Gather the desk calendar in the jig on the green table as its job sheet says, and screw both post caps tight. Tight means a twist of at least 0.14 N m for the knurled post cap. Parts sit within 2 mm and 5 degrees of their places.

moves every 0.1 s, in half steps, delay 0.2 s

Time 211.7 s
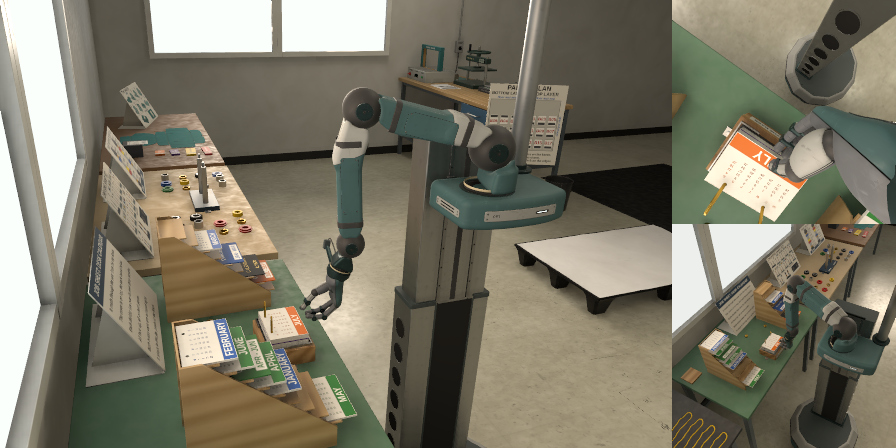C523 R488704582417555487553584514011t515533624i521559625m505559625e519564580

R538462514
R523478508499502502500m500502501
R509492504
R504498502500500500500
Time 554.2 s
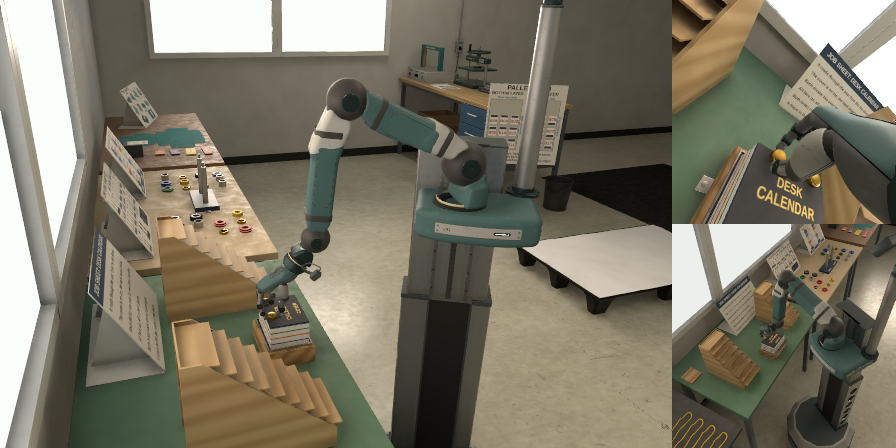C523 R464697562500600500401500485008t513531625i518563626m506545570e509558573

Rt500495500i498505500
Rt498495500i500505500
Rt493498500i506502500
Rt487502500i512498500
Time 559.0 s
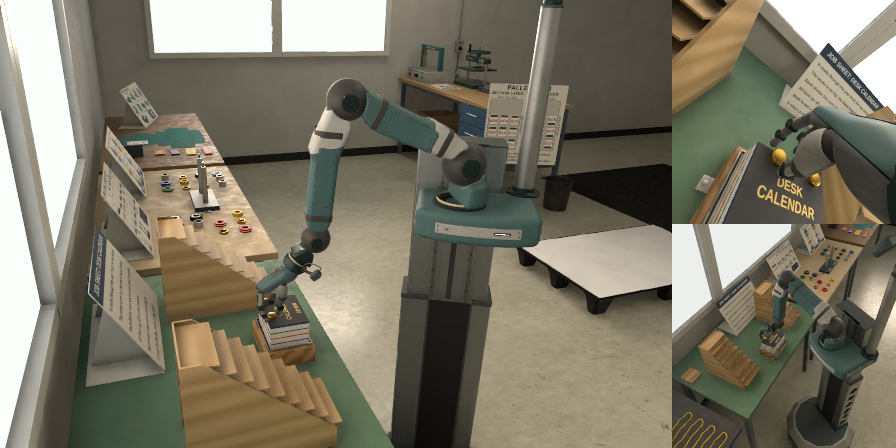C523 R464697562500600500401500485005t500534625i530561626m506545570e509558573

Rt511508499i495492498
Rt511508499
Rt512509498i496492497
R500500500500500500500t512510497i495491496
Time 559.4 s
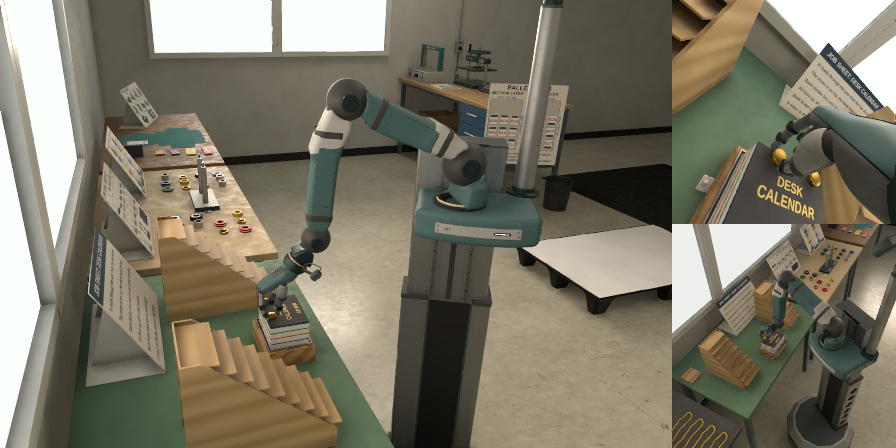C523 R464697562500600500401500485001t503535625i526559626m506545570e509558573

Rt512511496i494491496
Rt512512496i494490496
R500500500i495489496
Rt509514495i496488496
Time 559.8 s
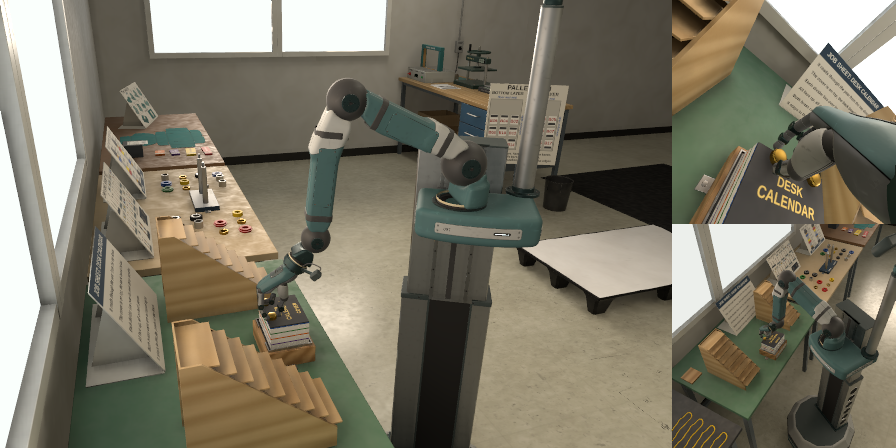C523 R464697562500600500401500485006t509532625i522562626m506545570e509558573

Rt507514495
Rt503499499i498502500
Rt501495500i499505500
Rt499495500
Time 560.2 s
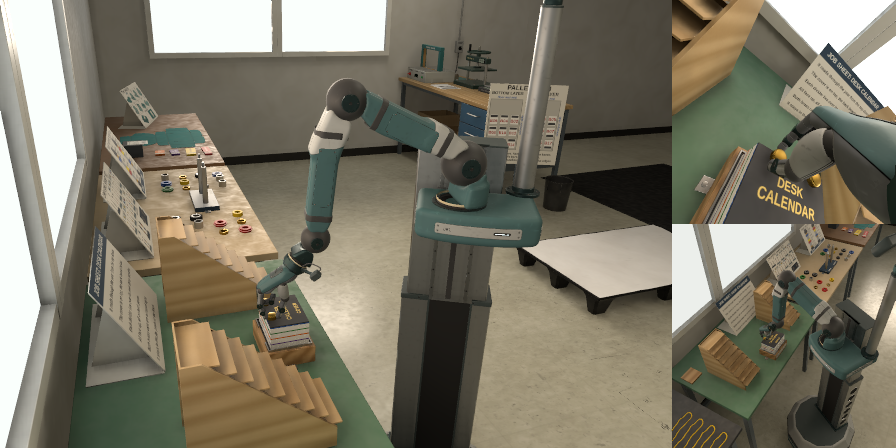C523 R464697562500600500401500485008t517532624i515564626m506545570e509558573

Rt494497500i505502500
Rt488501500i511499500
Rt484506500i514495500
Rt488508500i511493500
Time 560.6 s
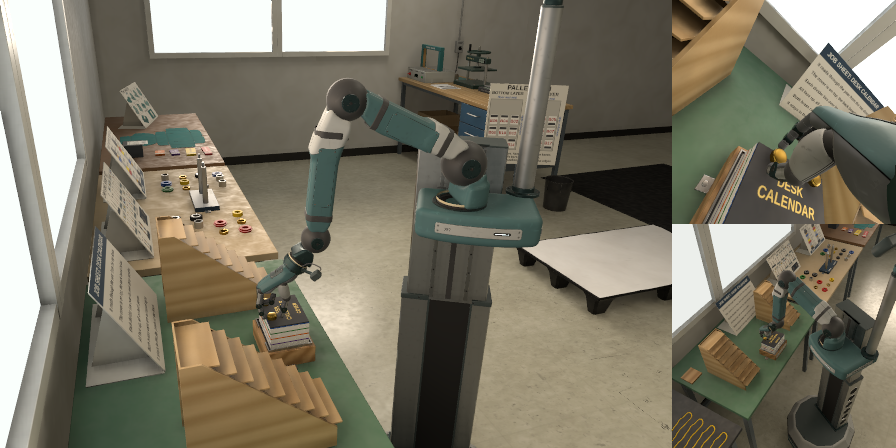C523 R464697562500600500401500485014t514527624i518568626m506545570e509558573

Rt496509500i503492499
Rt505511499i496489498
Rt510513498i493487496
Rt512509499i495491498
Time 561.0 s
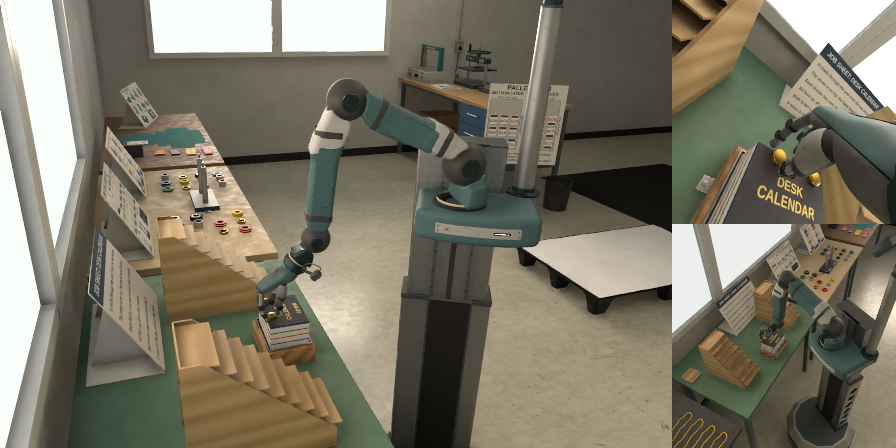C523 R464697562500600500401500485004t500534625i530562626m506545570e509558573

hold
Rt512508498i496492497
Ri495492496
Rt512510497i494492496
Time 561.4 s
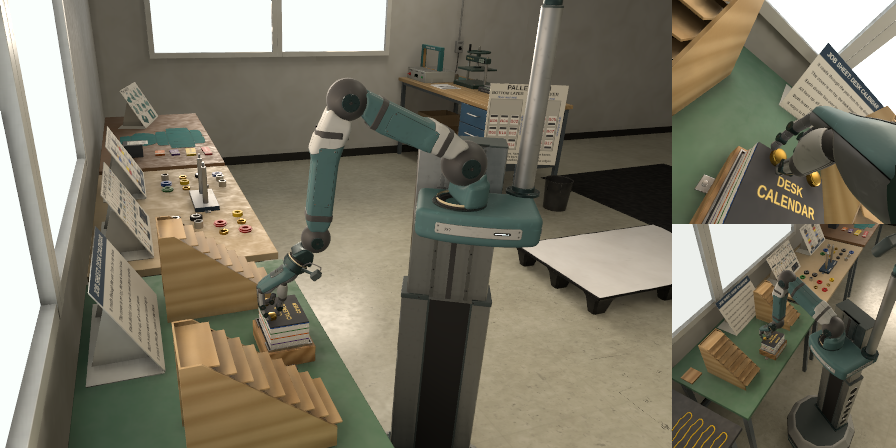C523 R464697562500600500401500485002t504535625i526559626m506545570e509558573

Rt512511496i494491496
Rt511513495i495490496
Rt510514495i496488496
hold
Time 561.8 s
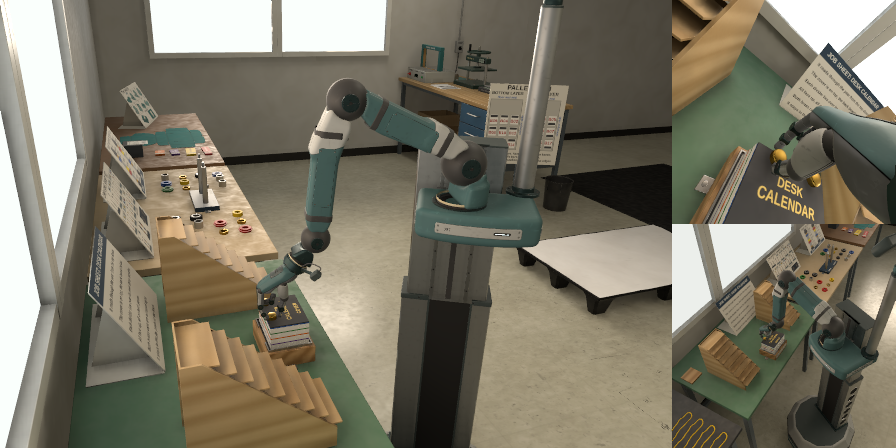C523 R464697562500600500401500485007t511532625i520563626m506545570e509558573

Rt502499500i497501500
Rt501496500i499504500
Rt500495500i499505500
Rt496496500i502503500
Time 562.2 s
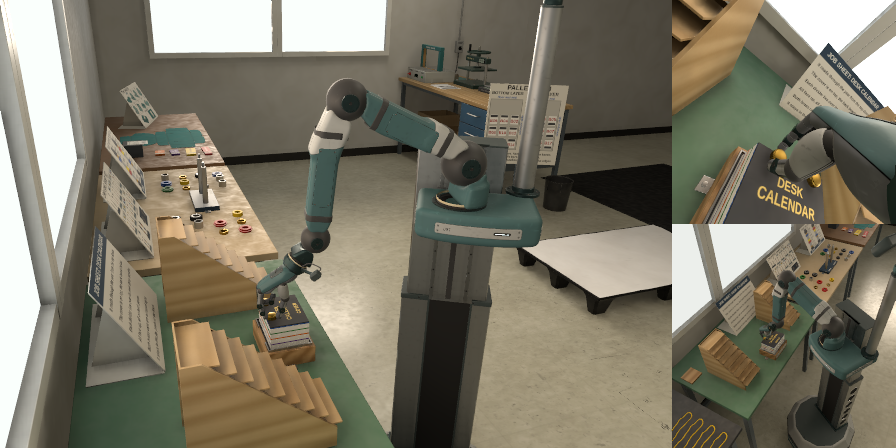C523 R464697562500600500401500485009t517531625i515565626m506545570e509558573

Rt490499500i508500500
Rt485504500i513496500
Rt486507500i513493500
Rt493509499i507492499
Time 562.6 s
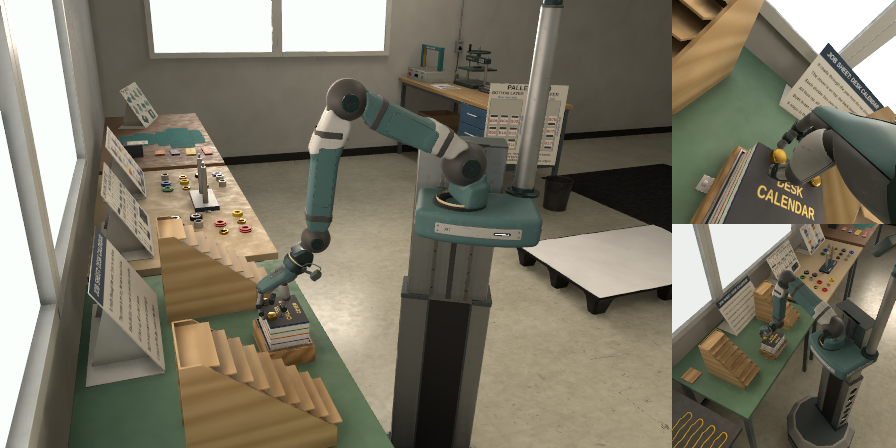C523 R464697562500600500401500485015t513527625i518569626m506545570e509558573

Rt502511499i499490498
Rt509513498i494488497
Rt510512498i494488497
Rt512508499i496492498
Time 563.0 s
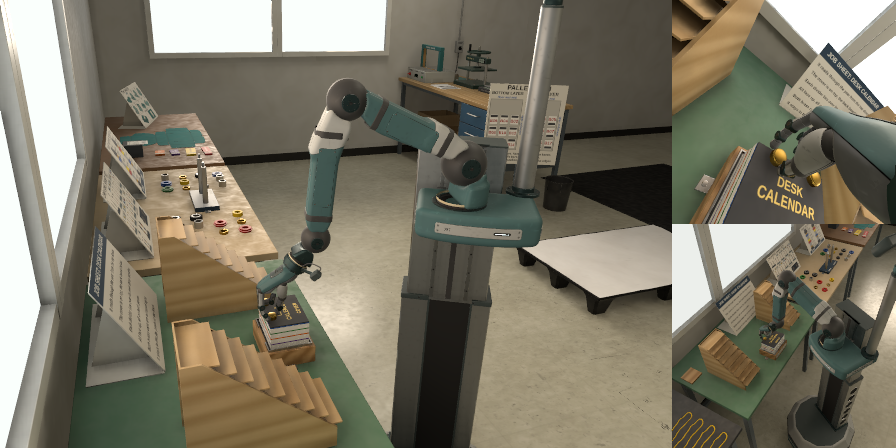C523 R464697562500600500401500485001t501536624i528558625m506545570e509558573

Ri496493497
Rt512509498i495493496
Rt512510497i494492496
Rt512511496i494491496
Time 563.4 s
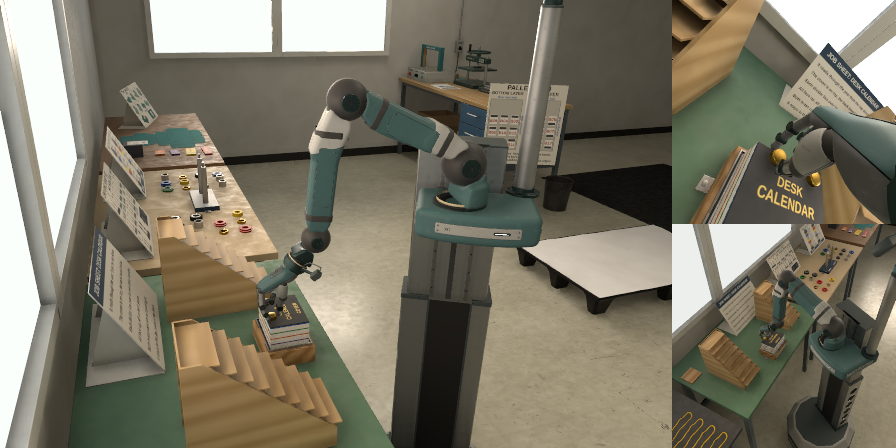C523 R464697562500600500401500485002t505534625i526559626m506545570e509558573

Rt511512496i494490497
Rt510513495i495489496
Rt509514495
hold
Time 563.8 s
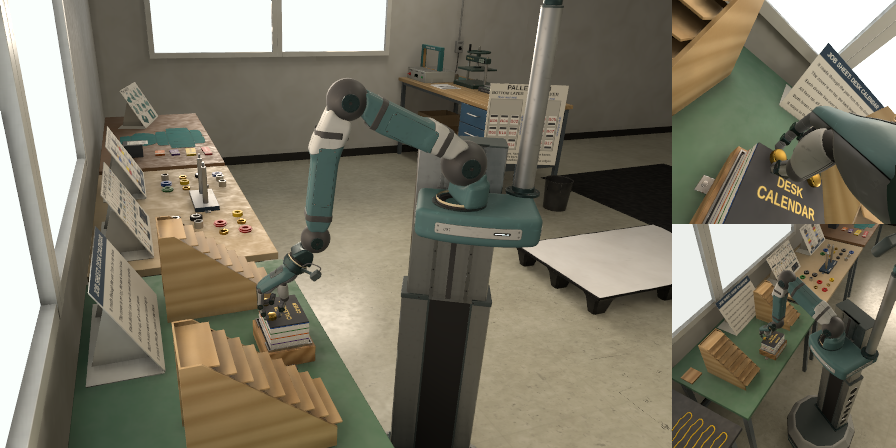C523 R464697562500600500401500485007t511532625i520563626m506545570e509558573

Rt501498500i499502500
Rt500495500i499505500
Rt498495500i500504500
Rt493497500i506502500
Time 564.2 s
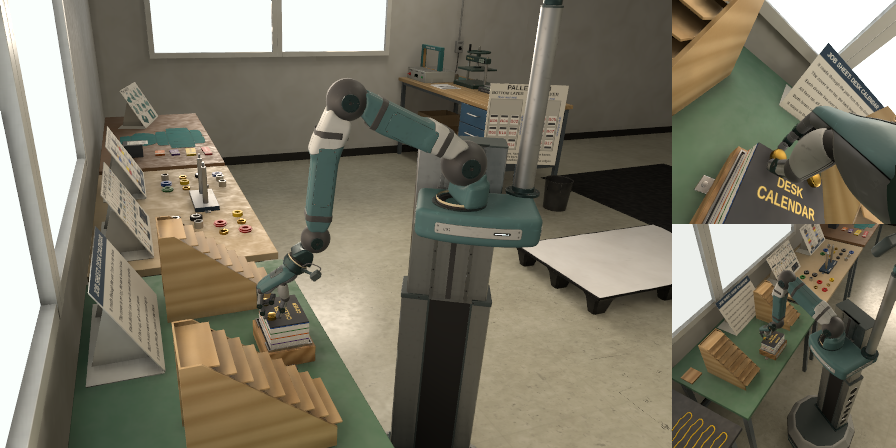C523 R464697562500600500401500485009t517531624i515566626m506545570e509558573

Rt487502500i512498500
Rt485506500i514494500
Rt489508500i509493500
Rt498509500i502491499
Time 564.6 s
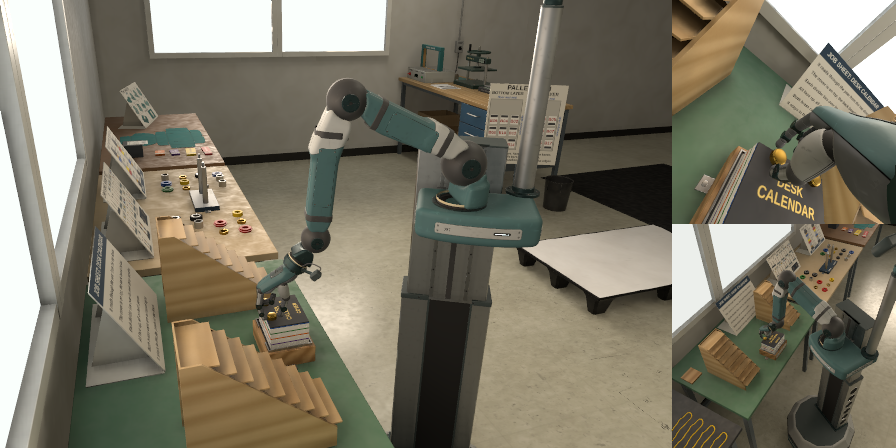C523 R464697562500600500401500485013t508528625i524567626m506545570e509558573

Rt507512499i496488498
Rt510513498i493487496
Rt511509499i495492498
Rt511508499i495493497
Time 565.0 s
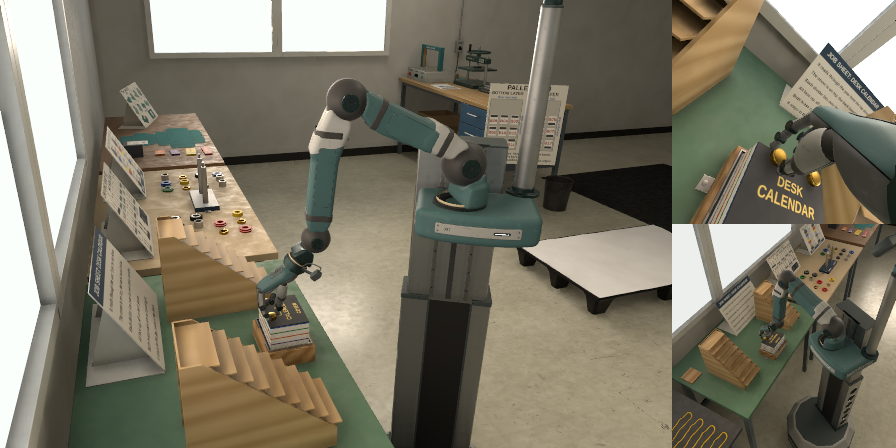C523 R464697562500600500401500485000t502536625i528557625m506545570e509558573

Rt512508498
Rt512510497i495492496
Rt511511496i494492496
Rt511512496i494491496
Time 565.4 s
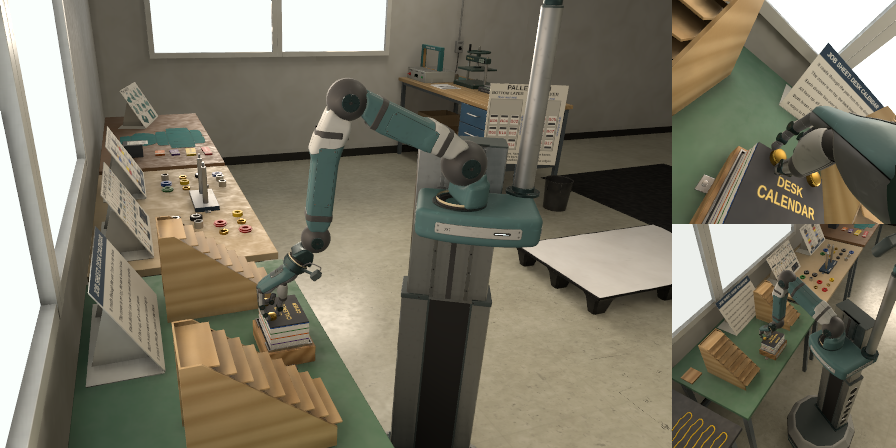C523 R464697562500600500401500485003t506534625i525559626m506545570e509558573

Rt511513495i495489496
Ri496488496
Rt507514495
Rt501499500i498501500
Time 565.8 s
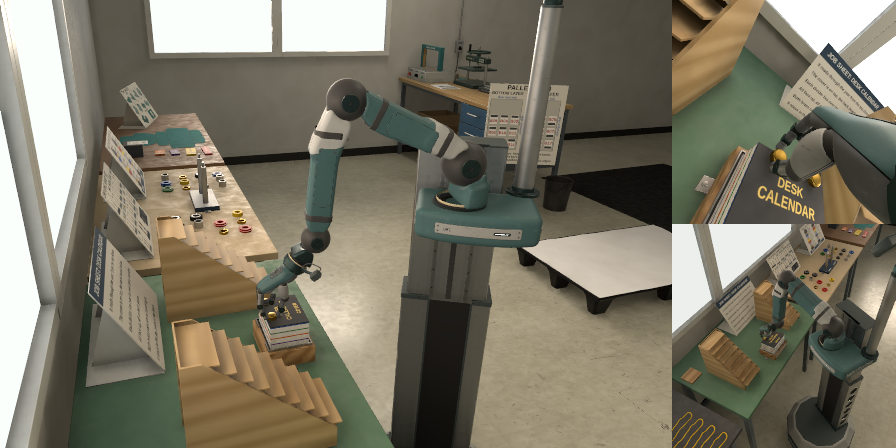C523 R464697562500600500401500485007t514532625i518563626m506545570e509558573

Rt500496500i500504500
R500500502t499495500i499505500
Rt495497500i503503500
Rt489500500i510500500
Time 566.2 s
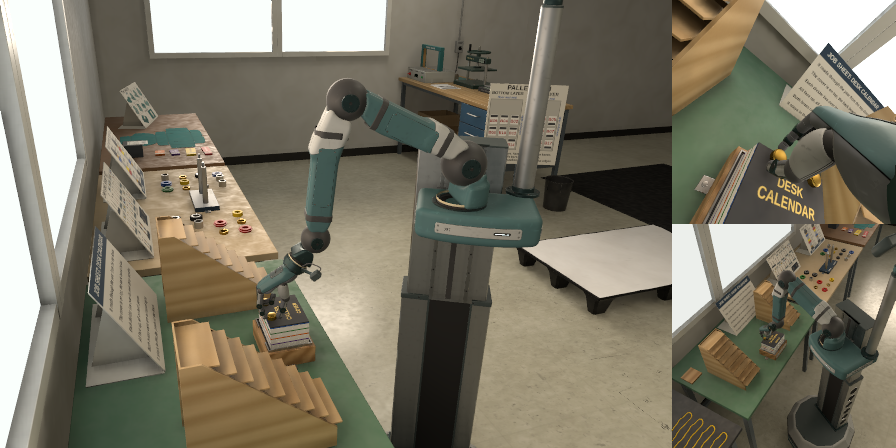C523 R464697562500600500401500485011t517529625i515567626m506545570e509558573

Rt485505500i514495500
Rt487507500i513493500
Rt495508499i505492499
Rt504511499i498490498
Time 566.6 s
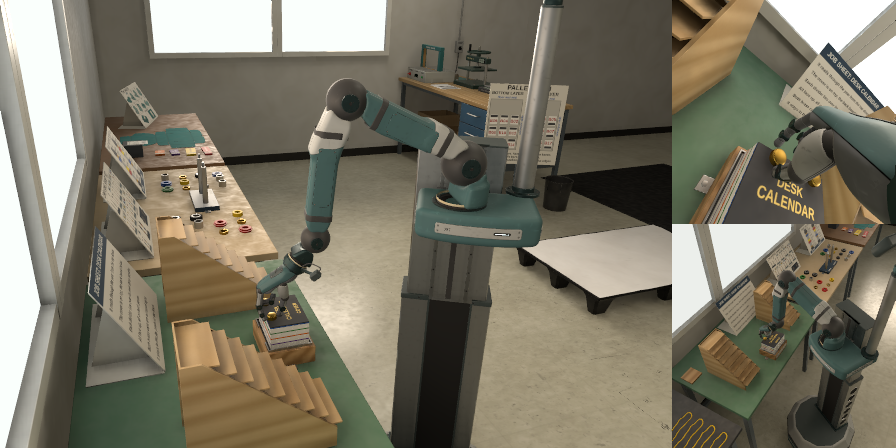C523 R464697562500600500401500485012t507529625i524567626m506545570e509558573

Rt509513498i493487496
Rt511509499i494491497
Rt511508499
Ri495493498
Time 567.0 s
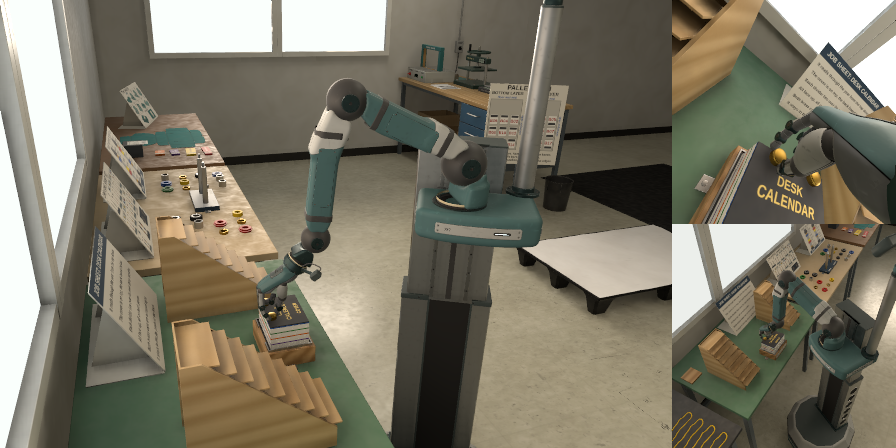C523 R464697562500600500401500485000t502536624i527558625m506545570e509558573

Rt511510497i495492497
Rt512510497i495492497
Rt512511496i495491496
Rt511513496i495490496
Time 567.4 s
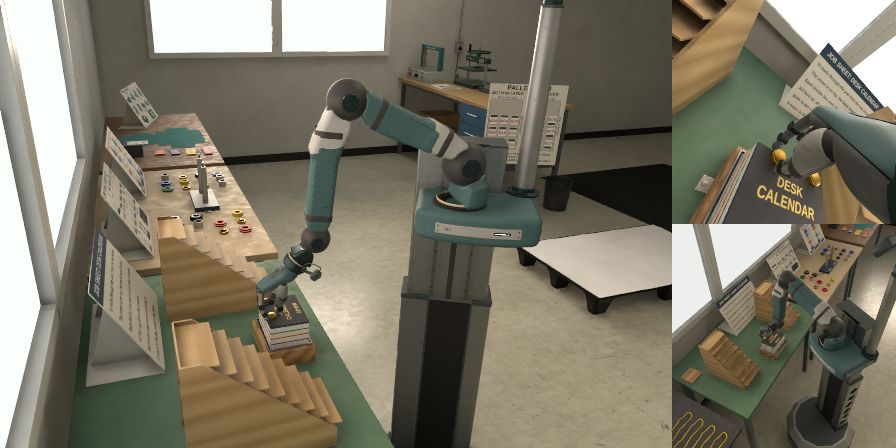C523 R464697562500600500401500485005t506533625i524561626m506545570e509558573

Rt510514495i495489496
hold
Rt502500499i497501500
Rt501497499i499503500
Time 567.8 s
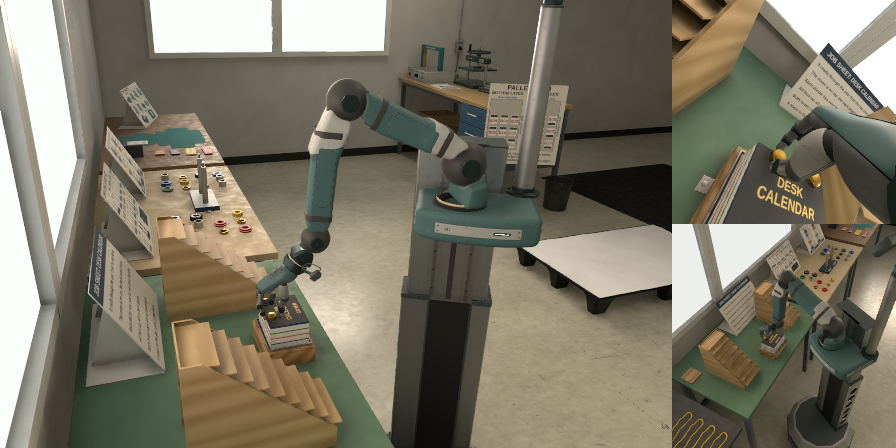C523 R464697562500600500401500485008t515531625i516564626m506545570e509558573

Rt500495500i499505500
Rt497497500i501503500
R500500500t491499500i507501500
Rt486503500i513497500
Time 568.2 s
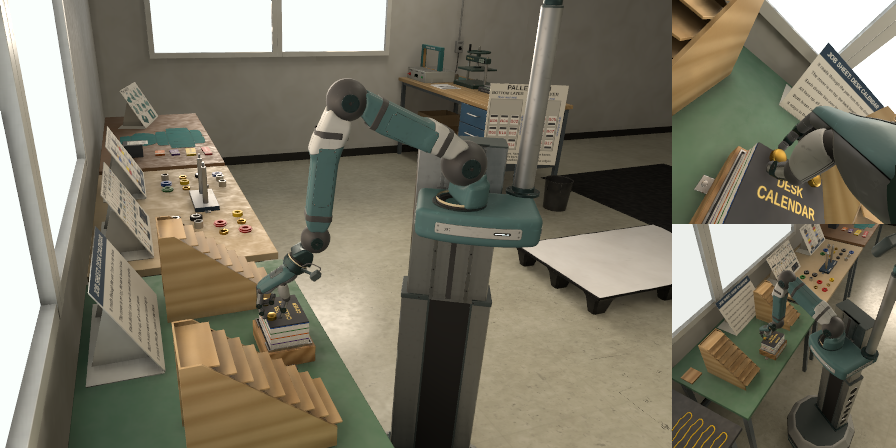C523 R464697562500600500401500485013t517528624i515568626m506545570e509558573

Rt486507500i514494500
Rt491508500i508493500
Rt500510500i500491499
Rt508512499i495488497
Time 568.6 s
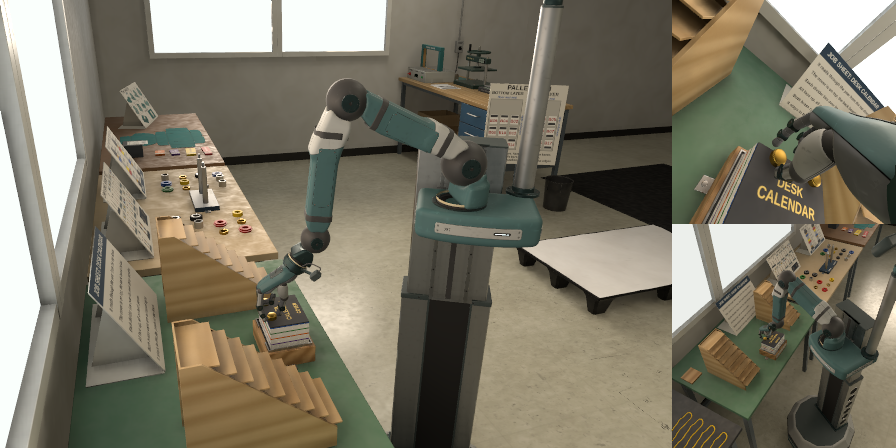C523 R464697562500600500401500485008t502531625i529564626m506545570e509558573

Rt511513498i494487496
Rt511508499i495492498
Rt511508498i495493497
Rt512508498i495493497
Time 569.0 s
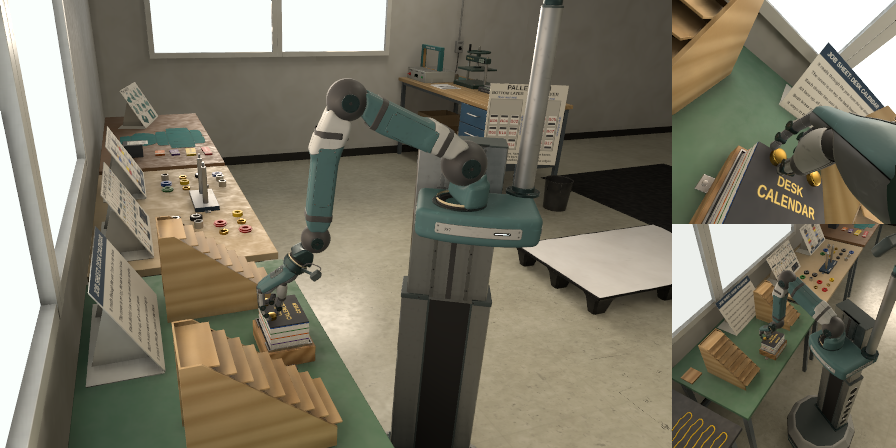C523 R464697562500600500401500485000t502537625i527557625m506545570e509558573

Rt512510497i495492496
Rt512511496i495491496
Rt511512496i494491496
Rt511513495i495489496
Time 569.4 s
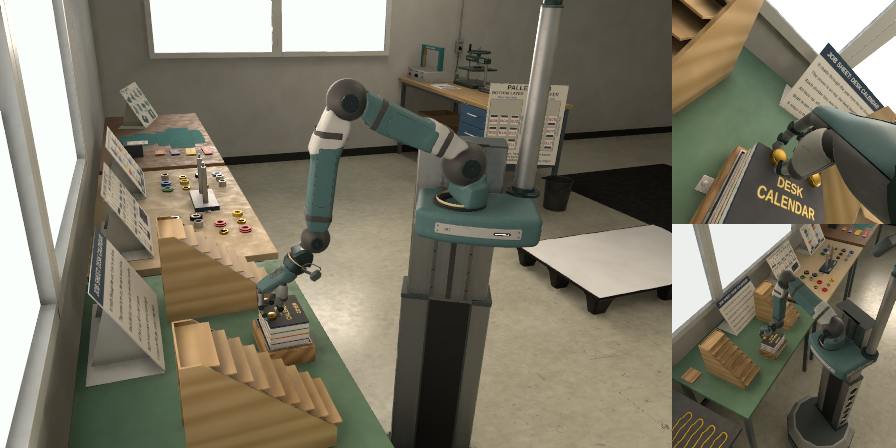C523 R464697562500600500401500485005t507533625i523561626m506545570e509558573

Ri496488496
Rt507514496
Rt502499500i499502500
Rt500496500i499505500
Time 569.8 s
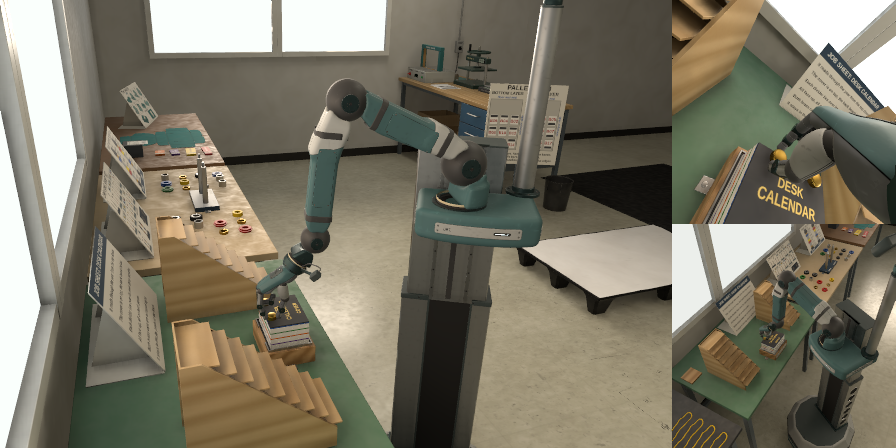C523 R464697562500600500401500485008t515531624i516563626m506545570e509559573

Rt499495500i500505500
Rt494497500i505503500
Rt488501500i511499500
Rt485506500i514495500
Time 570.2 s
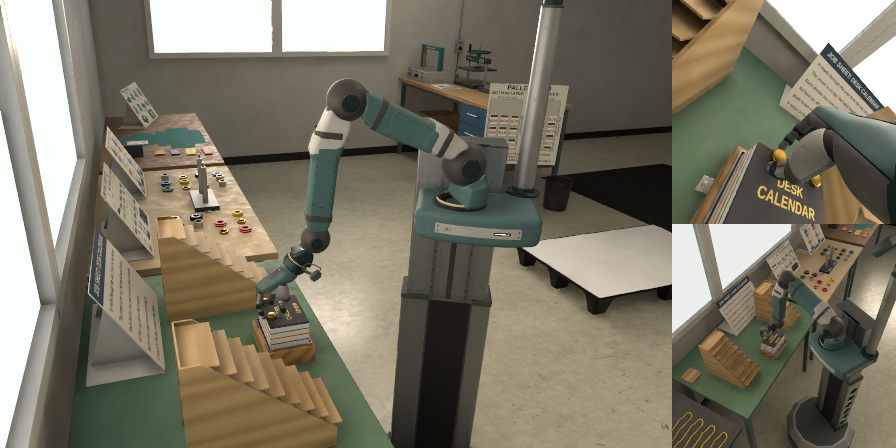C523 R464697562500600500401500485014t517527625i515568626m506545570e509558573

Rt488508500i510492500
Rt496509499i503491499
Rt505511499i497489498
Rt510513498i494487497
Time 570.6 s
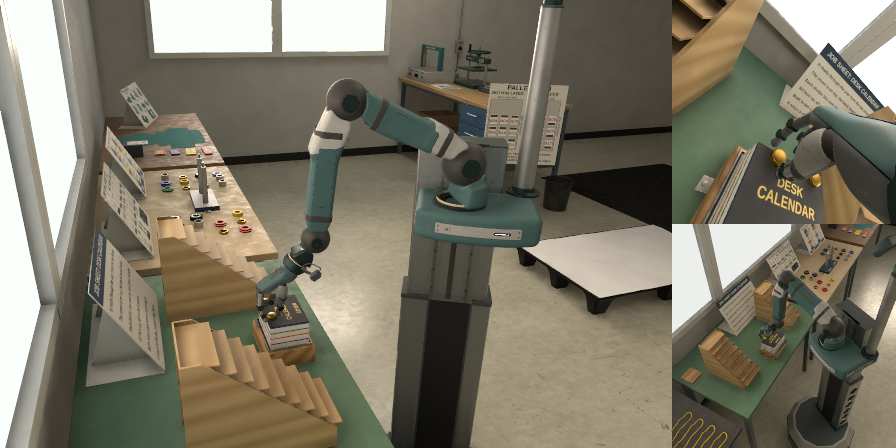C523 R464697562500600500401500485008t502531625i529564626m506545570e509558573

R500500500t512509499i495492498
hold
Rt511508498i495493496
Rt511509497i494492496
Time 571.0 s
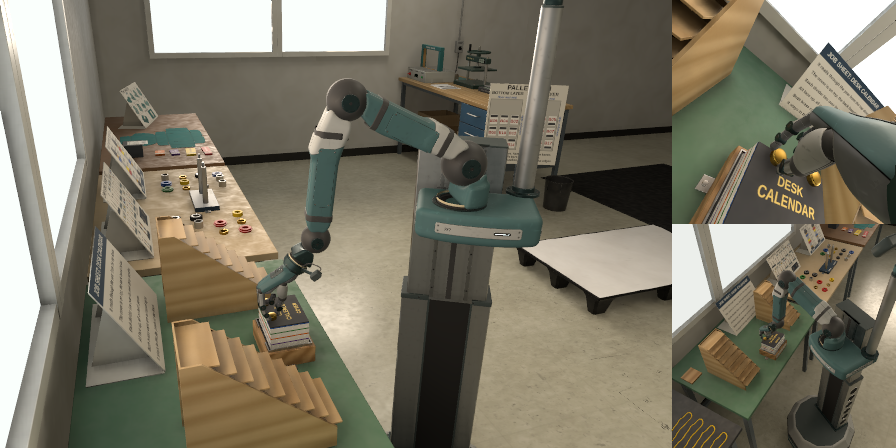C523 R464697562500600500401500485000t503536625i527557626m506545570e509558573

Rt512510496i494492496
Rt511511496i494491496
Rt511513496i495490496
hold
